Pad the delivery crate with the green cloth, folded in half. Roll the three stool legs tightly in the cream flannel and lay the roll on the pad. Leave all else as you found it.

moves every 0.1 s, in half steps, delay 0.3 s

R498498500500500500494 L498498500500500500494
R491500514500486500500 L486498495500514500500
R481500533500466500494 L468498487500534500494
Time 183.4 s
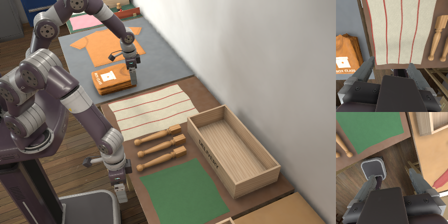C541 R445725409500600500517500401094e405613429 L441728577500600500517500401094e399618560

R474500545500452500500 L457498483500548500500
R473500550500448500493 L453498482500552500493
R473500550500448500500 L455498482500552500500
R473502550500448500494 L457498481500552500494
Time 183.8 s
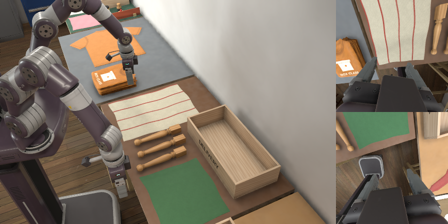C541 R442725415500600500538500407082e403612432 L436728574500600500495500400082e396615559

R473502550502448500500 L455498482500552500500
R472500548502448500494 L454498480499550502494
R472500548500448500500 L454496480499550502500
R475502549500448500494 L455498482500552500494
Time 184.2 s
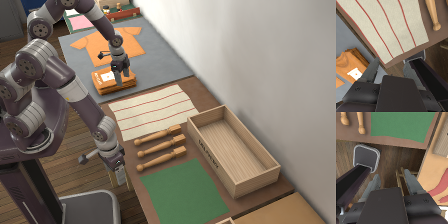C541 R436726426500600500571500429069e400609438 L427728570501600501457501410069e391612557

R475502549502448500500 L455498482500552500500
R472500548502450500493 L457498481500550500493
R472500548500450502500 L454498480500550500500
R475502549500448502494 L455498482500552500494
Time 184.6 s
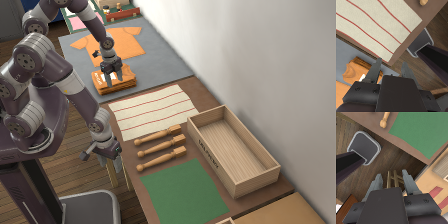C541 R431726437500600500593500462057e397608443 L417728566500600500426500433057e385609555

R475502549502448500500 L455498482500552502500
R473502550502448500500 L455498482499550502500
R480500536502462500500 L466498485498538500500
R492498516
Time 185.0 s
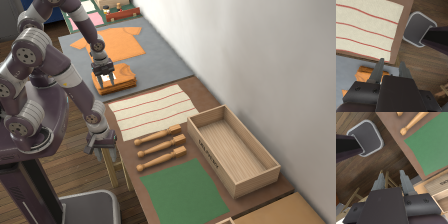C541 R425727447500600499600500500044e395606448 L408727562500600501406500466044e380607552

hold
R500500500
L500498500500500500500
R498498499500500500500 B502498501
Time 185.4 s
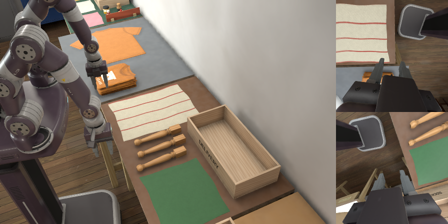C541 R423727452500600500599500517044e393606450 L404727560500600500402500483044e378606552

R498498499 B508492504
B515484508
L505500495 B522476512
B529469515
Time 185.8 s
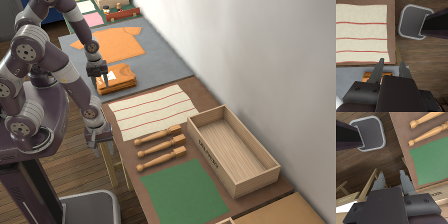C541 R424727451501600500598499518044e395606449 L404727560501600499402500482044e379606551

B535463518
B540458521
B544455523
B546453524
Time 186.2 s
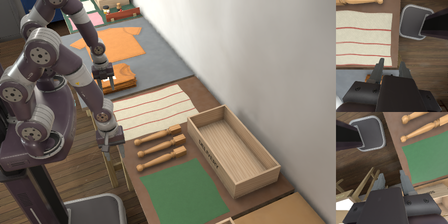C541 R440727444500600500598500522044e411606441 L416727551500600500402500478044e391606542

B546452524
B546452524
B544454523
B540458521
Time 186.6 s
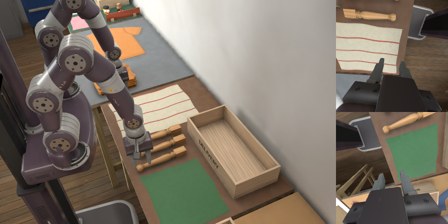C541 R466727435500600500596500529044e437606430 L435727540500600500404500471044e410606529

R496498502 B535463518
B530468516
B524475513
B517483509
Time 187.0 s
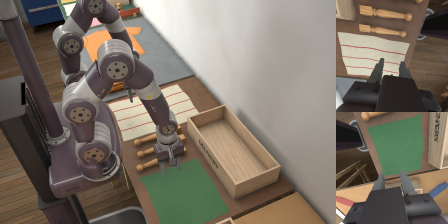C541 R491727428500600500594500535044e462606421 L453727531500600500406500465044e428606518

B509491504
hold
hold
hold
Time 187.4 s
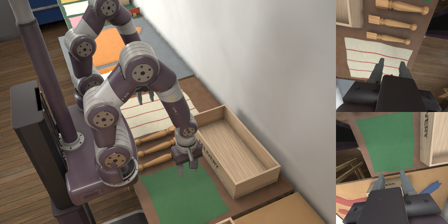C541 R502727425500600500593500537044e472606418 L460727527500600500407500462044e436606514

hold
hold
hold
hold
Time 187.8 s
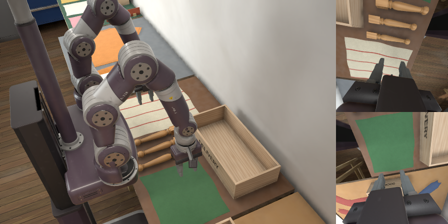C541 R501727426500600500593500537044e473606418 L459727528500600500407500462044e436606514

hold
E502499
E519489
E546472
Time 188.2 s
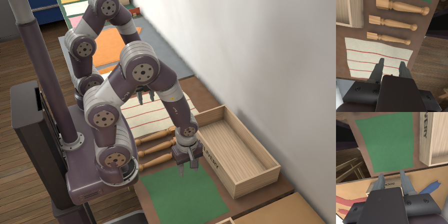C541 R501727426500600500593500537044e473606418 L460727528500600500407500462044e436606514

E572456
E583450
E571458
hold
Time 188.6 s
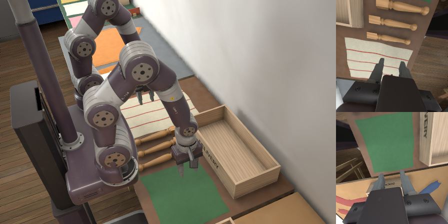C541 R501727426500600500593500537044e473606418 L460727528500600500407500462044e436606514

hold
hold
hold
hold
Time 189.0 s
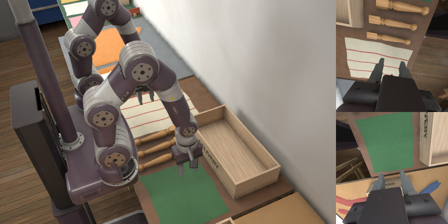C541 R501727426500600500593500537044e473606418 L460727528500600500407500462044e436606514

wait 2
R502518490 L512518464
R504538480 L524538428
R509546473 L530544413
R509544473 L533544412
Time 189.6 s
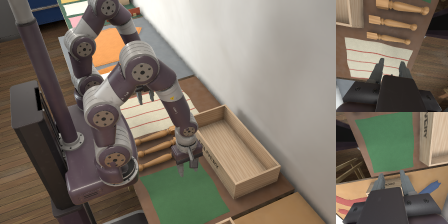C541 R501729425500600500593500537044e474607418 L461729525500600500407500462044e439607513

R506544474 L530544413
R505544476 L529544412
R503544475 L530544413
R503542475 L530544413
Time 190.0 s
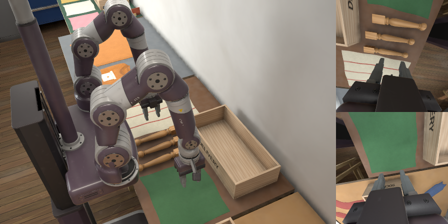C541 R503739420500600500593500537044e484614417 L468739507500600501407500462044e452614504

R505542476 L530542413
R505544476 L530542413
R505544476 L531542411
R504540478 L529540417
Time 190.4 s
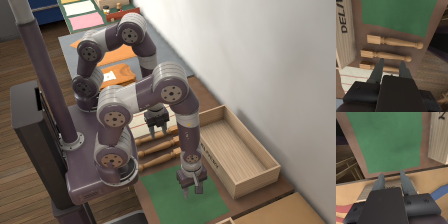C541 R505749414500600500593500537044e493622414 L475749488500600500407500462044e462623490

R501522487 L518522449
Re486508497 L506506481e502506490
hold
R497496503
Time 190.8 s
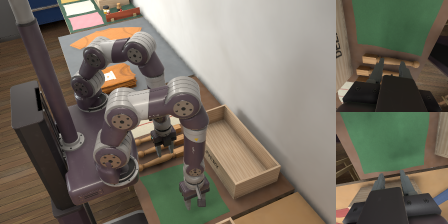C541 R506757410500600500593500537044e499630410 L480757473499600501407500462044e467632477

hold
hold
R500528500 L504526500500502500500
R501554498500502500500e542554497 L506554500
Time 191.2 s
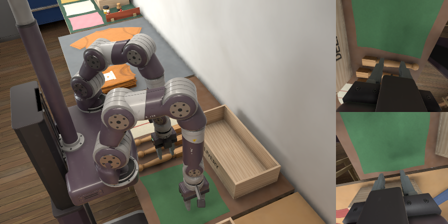C541 R506757410500600500593500537044e497630410 L480757472500600500407500462044e467632477

R503566499 L509566499500502500500
R504564500500502500500 L509566499
R502558501 L504558500501502498500
R498548499499502497500 L502548501
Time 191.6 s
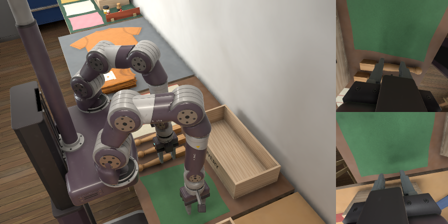C541 R506767410500600500593500537044e504639410 L482767472500600500407500464044e472641475

R498534499 L500534500
R497522501 L500522500
R497516501500500500500 L498516499
R497512501 L497514501
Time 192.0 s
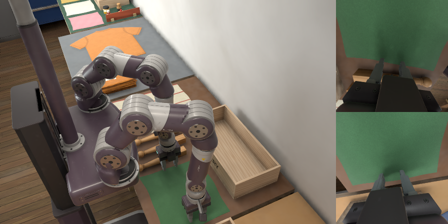C541 R507778409500600500594500535044e508650409 L483778472500600500407500464044e476651474

R497506501 L497510501
Le479514509
Le479514509
R500506500 Le479514509
